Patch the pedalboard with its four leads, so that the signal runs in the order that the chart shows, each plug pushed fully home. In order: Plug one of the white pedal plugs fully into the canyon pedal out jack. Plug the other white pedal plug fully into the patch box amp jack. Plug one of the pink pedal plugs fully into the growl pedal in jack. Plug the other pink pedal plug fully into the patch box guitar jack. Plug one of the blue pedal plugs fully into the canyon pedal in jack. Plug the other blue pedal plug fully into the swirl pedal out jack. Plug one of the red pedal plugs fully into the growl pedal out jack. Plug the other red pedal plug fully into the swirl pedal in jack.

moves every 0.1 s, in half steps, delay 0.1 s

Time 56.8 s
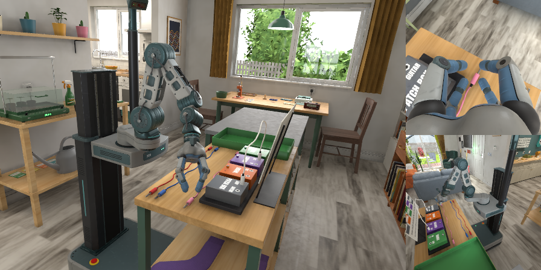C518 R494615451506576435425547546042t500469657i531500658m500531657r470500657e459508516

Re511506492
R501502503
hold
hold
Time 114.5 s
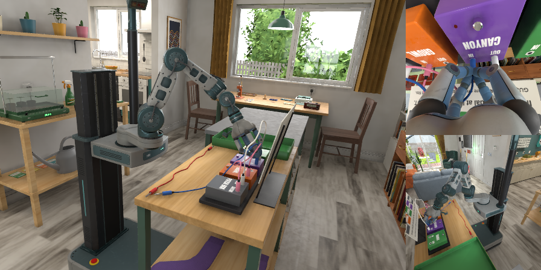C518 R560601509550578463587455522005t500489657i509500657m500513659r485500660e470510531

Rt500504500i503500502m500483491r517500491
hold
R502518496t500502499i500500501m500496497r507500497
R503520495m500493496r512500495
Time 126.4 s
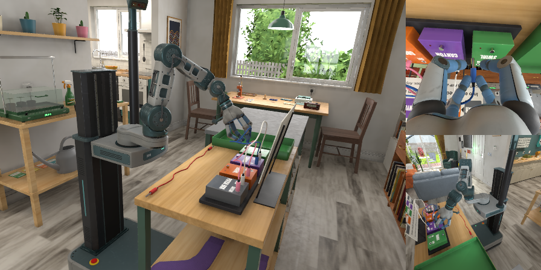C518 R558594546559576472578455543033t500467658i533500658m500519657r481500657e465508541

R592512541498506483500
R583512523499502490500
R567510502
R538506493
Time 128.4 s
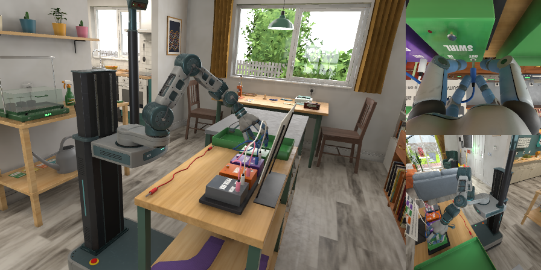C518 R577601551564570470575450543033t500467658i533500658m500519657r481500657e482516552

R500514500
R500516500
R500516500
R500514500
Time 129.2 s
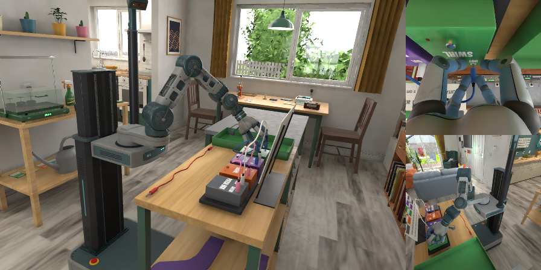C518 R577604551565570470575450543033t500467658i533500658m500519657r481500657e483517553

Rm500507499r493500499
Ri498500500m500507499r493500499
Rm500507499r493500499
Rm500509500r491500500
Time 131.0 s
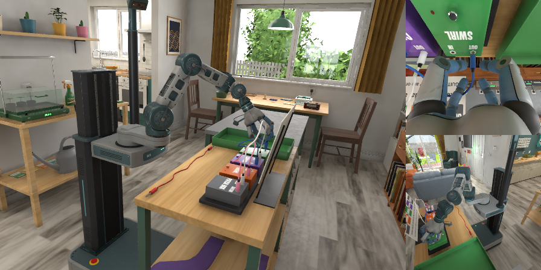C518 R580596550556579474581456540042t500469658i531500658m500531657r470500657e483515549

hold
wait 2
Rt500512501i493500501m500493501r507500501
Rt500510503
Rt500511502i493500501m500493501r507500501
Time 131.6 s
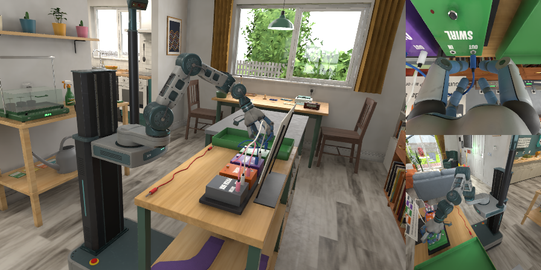C518 R580596550556579474581456540030t500477659i527500658m500526658r474500658e483515549

Rt500513499i493500501m500493501r507500501
Rt500511497i493500500m500493500r507500500
Ri493500500m500493500r507500500
Ri491500499m500493500r507500500
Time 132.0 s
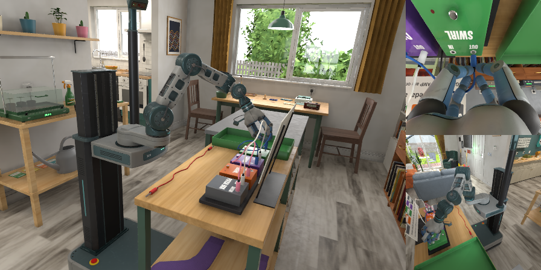C518 R580596550556579474581456540011t500489658i519500659m500519659r482500658e483515549

Rt500504498i491500498m500492499r508500499
Rt500505499m500492499r507500499
Rt500505499i496500499
Rt500505499i493500498
Rt500505498i491500497
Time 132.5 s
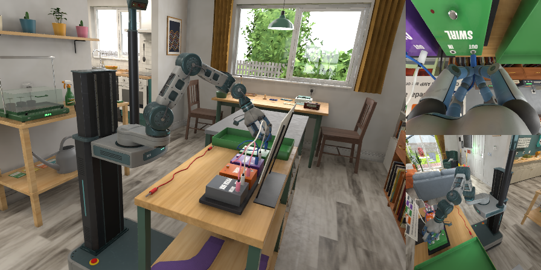C518 R580595550556579474580456540005t500491658i513500658m500515660r487500659e483515549

Rt500504497i489500496
R500508500t500504496i487500495
R498514499t500503496i488500494
R498518499t500503496i489500493
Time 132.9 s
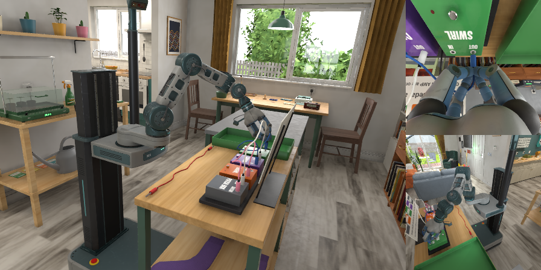C518 R580596550556579474580456540005t500491657i508500658m500515660r487500659e483515549

R501524498
R501528498t500500501i503500500
R499532497t500500502i503500501
R502532496
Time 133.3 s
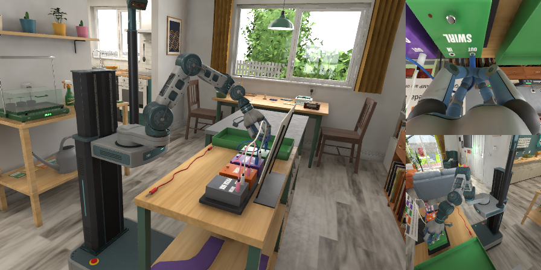C518 R580598551557578474580455540006t500490656i507500656m500515660r486500659e484515549

R501528498i502500501
R499526497t500504499i506500504
Rt500506499i508500505
Rt500507498i509500505
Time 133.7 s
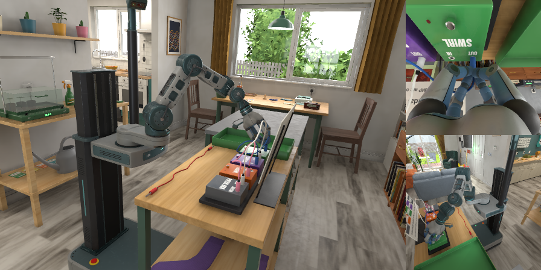C518 R580600551557578474580455540007t500489658i506500655m500515660r486500659e484516549

Rt500509497i511500505
R502524496t500507497i513500506
R502512496t500504498i511500505
R504502497t500502498i506500503
R504498497t500502498i503500502
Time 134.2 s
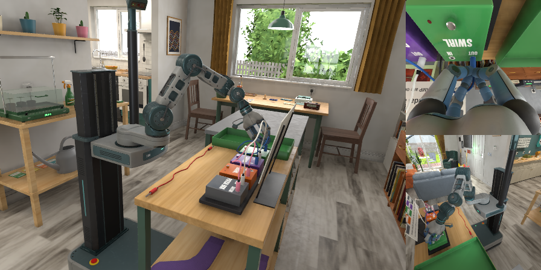C518 R580599550556578474580456540007t500488659i507500656m500515660r486500659e484516549

R501494498t500502498i505500503
R501496498t500504498i506500504
Rt500502499i504500502
hold
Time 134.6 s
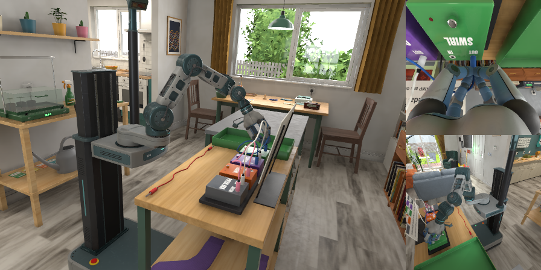C518 R580599550556579474581456540005t500490657i510500658m500514660r486500659e484515549

Rt500501500
Rt500494500i506500500m500501497r498500498
R501498498t500484500i518500499m500513496r487500497
R498496499t500481500i515500499m500515496r485500497
R491486504t500489500i510500500r485500498
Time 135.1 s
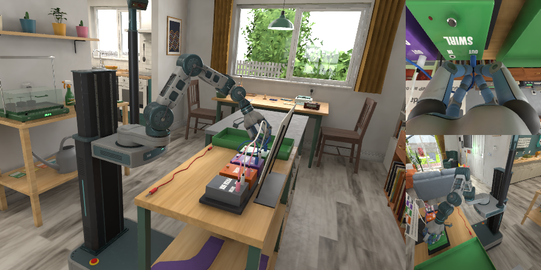C518 R580598550556579474581456540027t500477657i523500657m500523657r478500657e484515549

R484478509t500497500i503500500m500504500r489500498
R474464513t500501500m500499501r493500499
R460452515499498502500r496500500
R435456506497492510500t500501500m500498501r499500501
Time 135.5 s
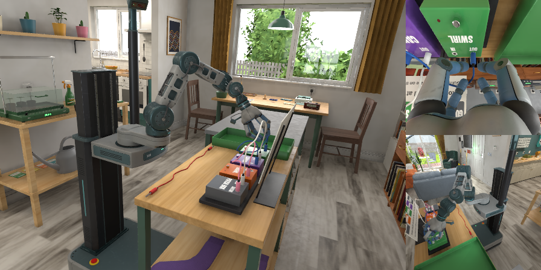C518 R574591553556579474580456540034t500474657i525500657m500527657r468500655e477512548

R413470489494486519500r505500502
R405482469492482523500r507500502
R406488455490480526500
R410494448489478528500
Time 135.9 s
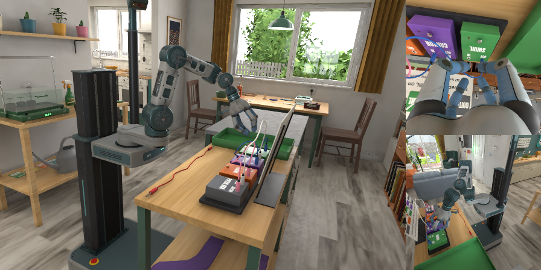C518 R554586547547585476580471553032t500475657i525500657m500525657r473500657e463507539

R416498445490476531500
R421500444490476531500
R427502446490478531500
R430502448491478529500
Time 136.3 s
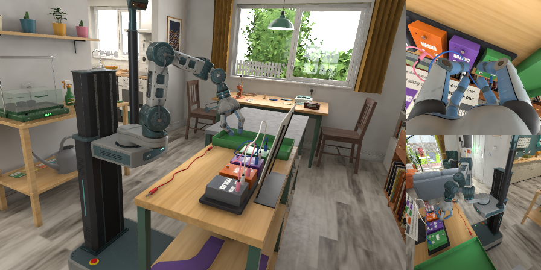C518 R537586536532592476573492568032t500475657i525500657m500525657r474500657e452505530

R433504447491476529500
R436504447488476530500
R437506448488478530500
R441506450491478529500
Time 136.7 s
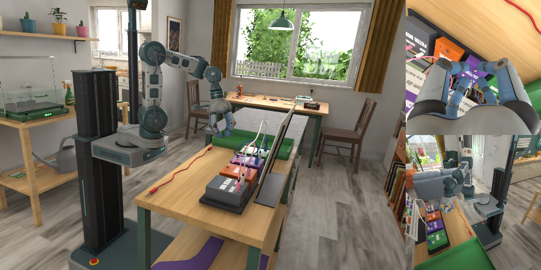C518 R522587525517595474560511580032t500475657i525500657m500525657r474500657e446505526

R442506448491478529500
R444508449488476530500
R444508451488476530500
R444508451489478528500
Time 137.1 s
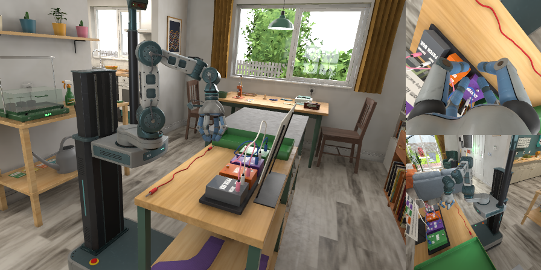C518 R509588514502595469540528587032t500475657i525500657m500525657r474500657e444505524

R444510449489478528500
R445512450489478528500
R445514450489478528500
R444514449489476528500
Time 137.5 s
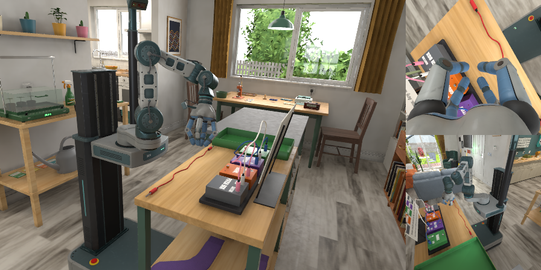C518 R497590502489591461518540590032t500475657i525500657m500525657r474500657e443505523

R445516447487476527500
R445518447487478527500
R443520446489478528500
R439524444489478528500
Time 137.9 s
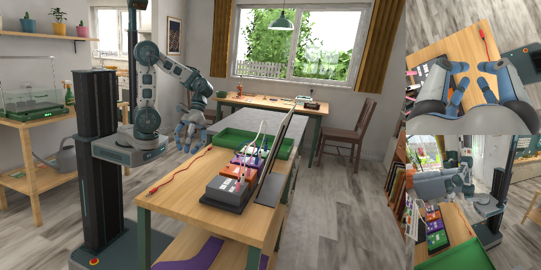C518 R484594490478584451492548587032t500475657i525500657m500525657r474500657e442505522

R437528440489478528500e497502485
R433536439490476526500e496504482
R430542437491478525500e498508487
R435550440493482521500e503512490
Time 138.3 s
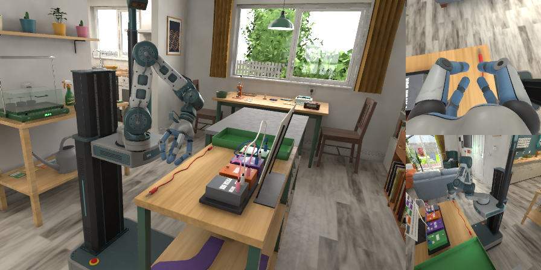C518 R469602477471575441468551580032t500475657i526500657m500525657r474500657e442506519

R441560445493486517500
R456564460497492510500
R473560478499496502500
R487536491
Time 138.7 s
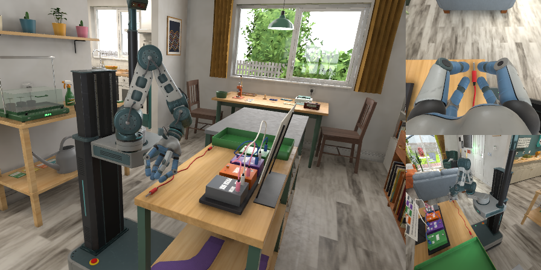C518 R459615467468570436458550576032t500475657i526500657m500525657r474500657e448510518

R496512498
hold
hold
R501510498
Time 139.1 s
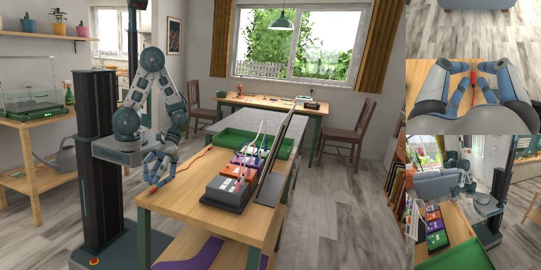C518 R459616467469571436458550576032t500475657i526500657m500525657r474500657e449510518

R501520498e514514499
R501524498
R500524500
R502520501
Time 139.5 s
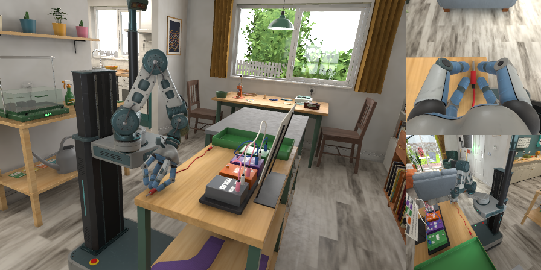C518 R459621467469570436458550576032t500475657i526500657m500525657r474500657e453513518

R502514501
R502510501
Re487508500
R500506500m500504502r496500502
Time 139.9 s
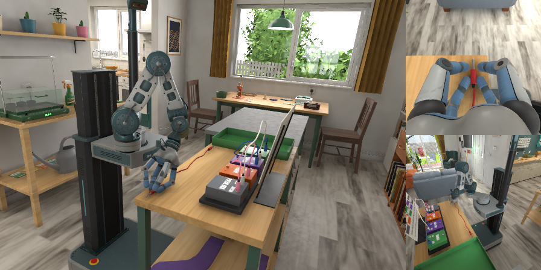C518 R459623467469570436458550575028t500475657i526500657m500522656r478500656e454514518

Rm500505502r495500502
Rm500506503r494500503
Rt500493500i507500500m500493500r507500500
Rm500489497r511500497
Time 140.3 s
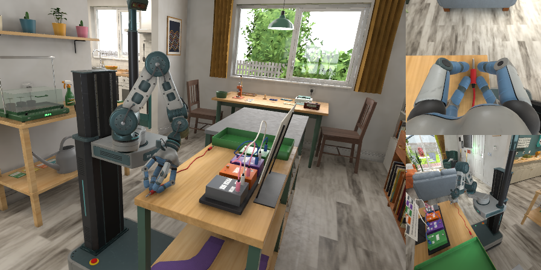C518 R459623467469570436458550576029t500473657i527500657m500521656r479500656e454514518

Rm500490497r510500497
Rm500493497r507500497
hold
hold
hold
hold
hold
hold
Rm500487495r513500495
Rm500486494r514500494
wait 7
R499494497e482502499
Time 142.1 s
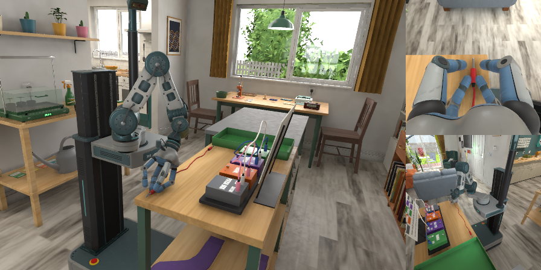C518 R459623467469571436458550576032t500468657i532500657m500519657r481500657e454514519

R499482497
R496462498e458488498
R508448502501502498500e447484496
R533446511506508489500e455484494
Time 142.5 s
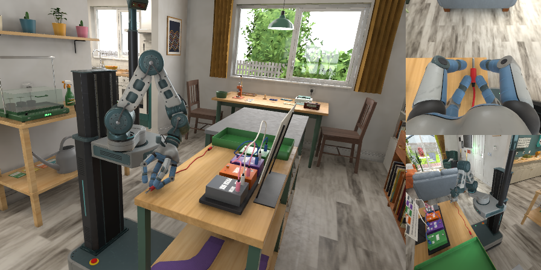C518 R460616467469571437459550576033t500468657i532500657m500519657r481500657e445512518

R557454517509514480500
R545474513506512485500
R516492504503504495500
hold
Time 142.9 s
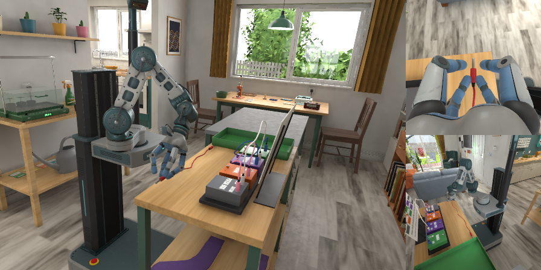C518 R468610470472577442469550581033t500468657i532500657m500519657r481500657e441510517

hold
hold
R529486509505508487500
R556472519511518476500
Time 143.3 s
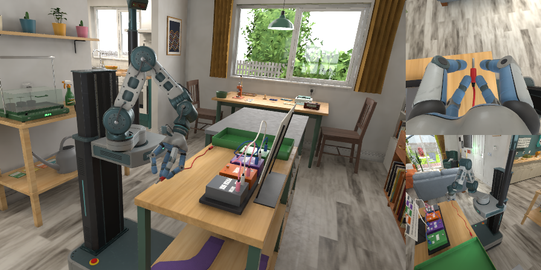C518 R470608470474579444473550582033t500468657i532500657m500519657r481500657e440510516

R562470520515520472500
R558474518515520472500
R553474515514520471500
R550478516514520471500
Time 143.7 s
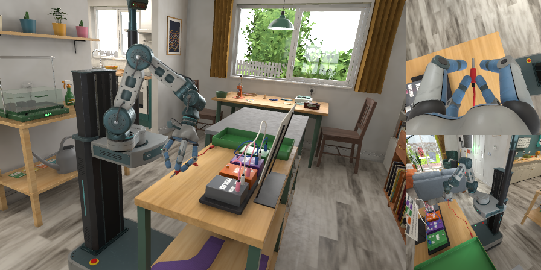C518 R483603475484588456496544590033t500468657i532500657m500519657r481500657e437509515

R548480517514520471500
R546480516515520469500
R544482515515520469500
R542484514514518471500
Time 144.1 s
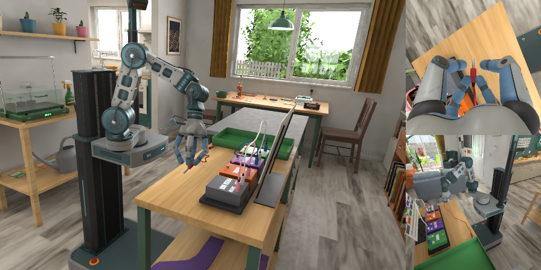C518 R494599479499594467519533592033t500468657i532500657m500519657r481500657e433508513

R541486513515518472500
R540488515516520470500
R541488513515520469500
R540488515515520469500
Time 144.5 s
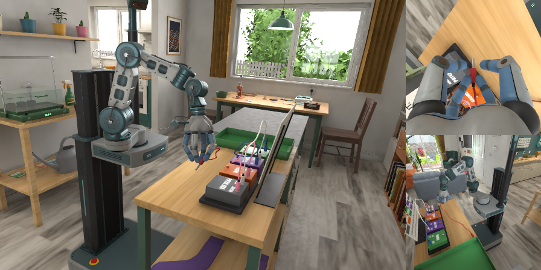C518 R503596482515596475538517591033t500468657i532500657m500519657r481500657e429507512

R540490515515520469500
R538492514514518471500
R540496515515518472500
R540496515516520470500
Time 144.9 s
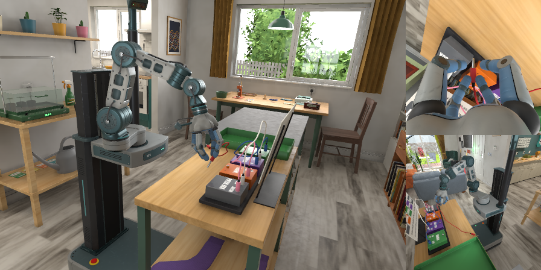C518 R513594486532593482553498585033t500468657i532500657m500519657r481500657e426507512

R540498515515520469500
R542498516515520469500
R546500516514520471500
R550502516514518471500
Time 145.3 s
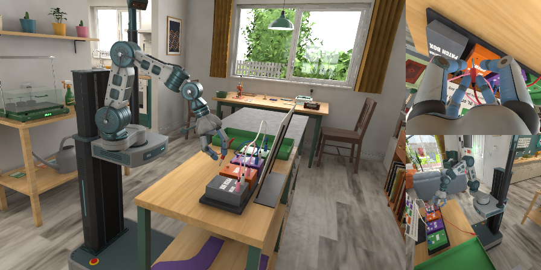C518 R523593489550585485563476574033t500468657i532500657m500519657r481500657e426507511

R554504518514518471500
R558508515514520471500
R568510512514518471500
R575512509512516474500e552524501
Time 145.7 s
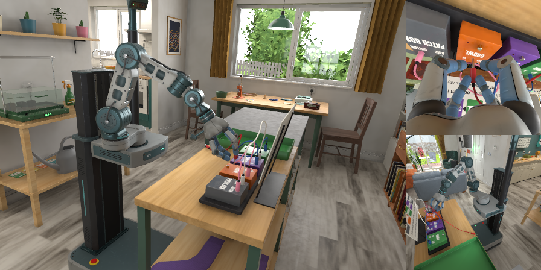C518 R536594492565575485565455561033t500468657i532500657m500519657r481500657e433509511

R572514501506510485500
R562512495
R539508496
R513502498
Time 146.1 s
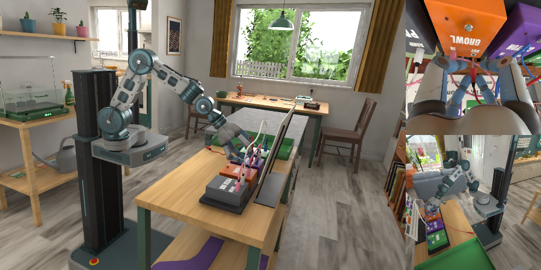C518 R549597492569571484565450557033t500468657i532500657m500519657r481500657e443513510

hold
hold
hold
hold
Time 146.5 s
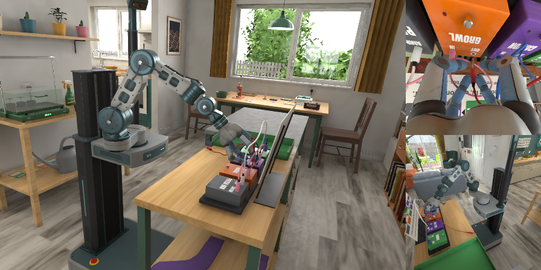C518 R549597492569571484565450557033t500468657i532500657m500519657r481500657e443513510

hold
hold
R500488500
R500474500
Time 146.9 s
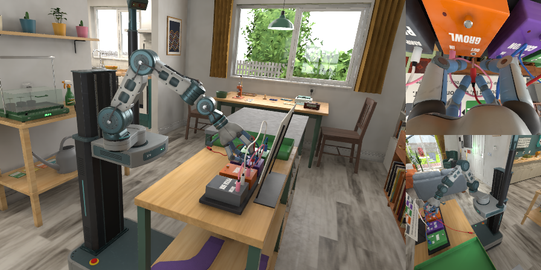C518 R549596492569571484565450557033t500468657i532500657m500519657r481500657e443513511

R500470500
R500472500
R500482500
hold
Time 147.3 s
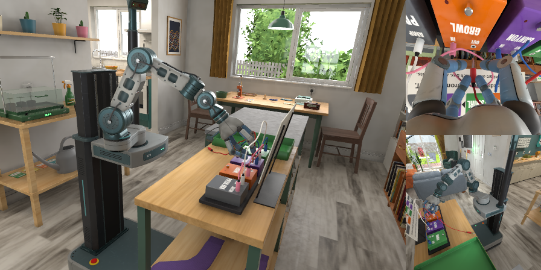C518 R549590492569571484565450557033t500468657i532500657m500519657r481500657e440512511

hold
hold
hold
hold
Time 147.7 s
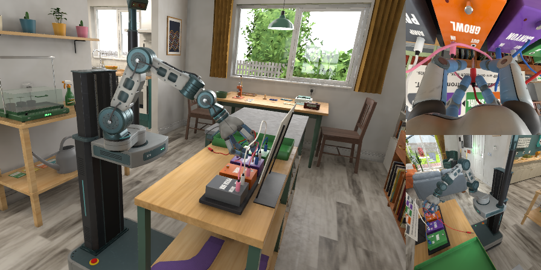C518 R549590492569571484565450557033t500468657i532500657m500519657r481500657e440512511

R500512500
R500526500
R500532500
R500528500
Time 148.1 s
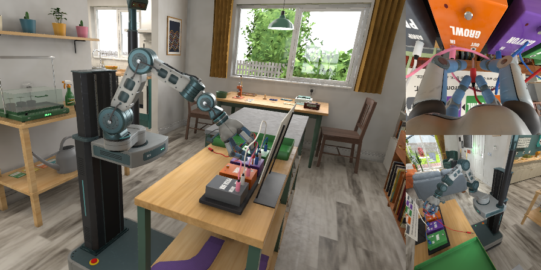C518 R549595492569571484565450557033t500468657i532500657m500519657r481500657e442513511

R500516500
hold
hold
hold
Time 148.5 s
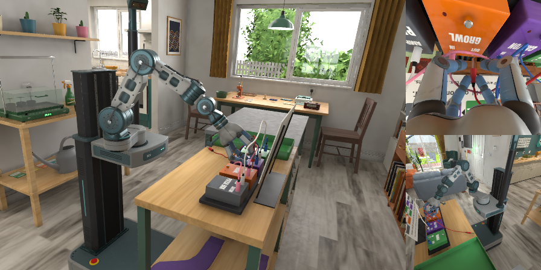C518 R549597492569571484565450557033t500468657i532500657m500519657r481500657e443513510

R499506502503502499500
R501510503503504499500
R502512501
R502512501
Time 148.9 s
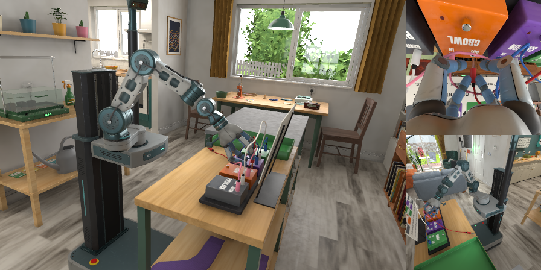C518 R549598492569570484565449556033t500468657i532500657m500519657r481500657e444514511

R500514500
R500512500
R500508500
hold
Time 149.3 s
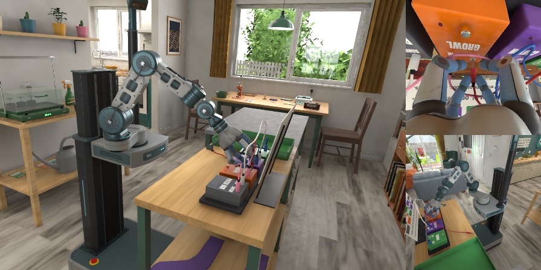C518 R549601492569570484565449556032t500468657i532500657m500519657r481500657e445514510

hold
hold
R500508500
R500514500
R500516500
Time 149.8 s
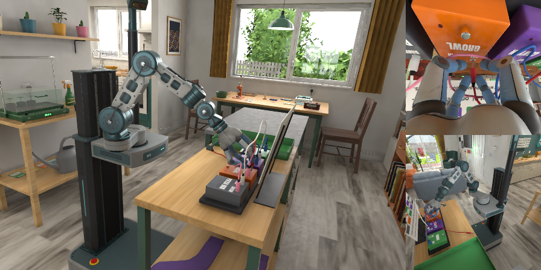C518 R549602492569571484565449556033t500468657i532500657m500519657r481500657e446515510

R500516500
R500514500
R500512500
hold
